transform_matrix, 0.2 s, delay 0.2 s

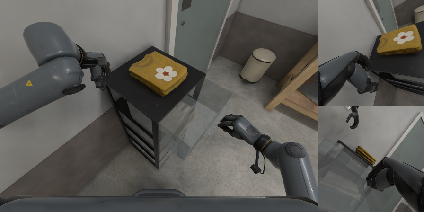R 411 -272 846, 54 39 -74, 59 45 67, 0, tips 16 42 123, 24 53 125, 6 51 124, -13 52 121. L 488 195 1041, 0 -1 -100, -100 0 0, 47, tips 17 -15 124, 26 -78 124, 6 -79 125, -15 -78 121. Base. Head 0 55. Camera 122 0 1404, 57 0 -82, 0 -100 0
right matrix: -0.600 0.592 0.539 0.411 0.800 0.453 0.393 -0.272 -0.011 0.667 -0.745 0.846; gripper: 0.000; thumb: 0.016 0.042 0.123; index: 0.024 0.053 0.125; middle: 0.006 0.051 0.124; ring: -0.013 0.052 0.121
left matrix: 0.004 -1.000 -0.004 0.488 -1.000 -0.004 -0.014 0.195 0.014 0.004 -1.000 1.041; gripper: 0.047; thumb: 0.017 -0.015 0.124; index: 0.026 -0.078 0.124; middle: 0.006 -0.079 0.125; ring: -0.015 -0.078 0.121
base: 0.000 0.000 0.000
head: 0.001 0.959

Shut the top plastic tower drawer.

right matrix: -0.600 0.592 0.539 0.418 0.800 0.454 0.393 -0.263 -0.012 0.667 -0.745 0.846; thumb: 0.017 0.045 0.122; index: 0.024 0.050 0.124; ring: -0.014 0.052 0.121
left middle: 0.006 -0.079 0.124
head: 0.003 0.959
